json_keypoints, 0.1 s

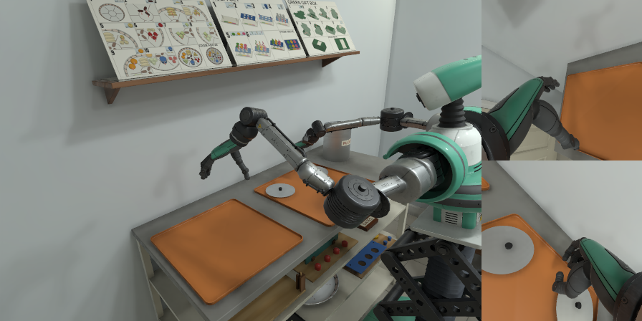R 651 21 102, 2 1 -100, 98 22 2, 15, tips 17 26 106, 17 68 108, 6 43 74, -10 40 66, -21 39 59. L 470 575 292, 1 0 -100, -85 -53 -1, 96, tips 15 21 118, 21 -114 119, 4 -115 120, -12 -115 117, -28 -112 97. Base. Camera -193 1035 664, 73 -57 -37, -64 -76 -7
{"right": {"points": [648.6, 20.4, 222.2, 634.4, 17.6, 101.8, 668.1, 25.2, 102.6], "thumb": [17.3, 26.1, 106.2], "index": [17.1, 67.9, 107.7], "middle": [6.4, 43.4, 74.3], "ring": [-9.8, 39.9, 65.9], "little": [-21.4, 39.0, 59.4]}, "left": {"points": [469.0, 574.7, 412.5, 420.4, 544.5, 292.1, 518.9, 605.7, 292.8], "thumb": [14.8, 21.2, 118.5], "index": [20.8, -114.1, 119.4], "middle": [3.9, -115.3, 119.9], "ring": [-12.3, -115.1, 116.9], "little": [-27.8, -112.0, 96.8]}, "base": [0.0, 0.0, 0.000]}

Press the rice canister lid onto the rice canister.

{"right": {"points": [644.8, 68.4, 203.7, 630.7, 65.6, 83.3, 663.8, 75.5, 84.2], "index": [17.1, 67.7, 107.7], "middle": [6.4, 43.4, 73.9], "ring": [-9.8, 39.8, 65.9], "little": [-21.2, 39.1, 58.7]}, "left": {"points": [468.9, 575.1, 412.3, 420.4, 544.8, 292.0, 518.8, 605.9, 292.7], "thumb": [14.9, 21.2, 118.4], "index": [20.8, -114.0, 119.4], "middle": [3.9, -115.3, 120.4], "little": [-27.8, -112.7, 96.4]}}
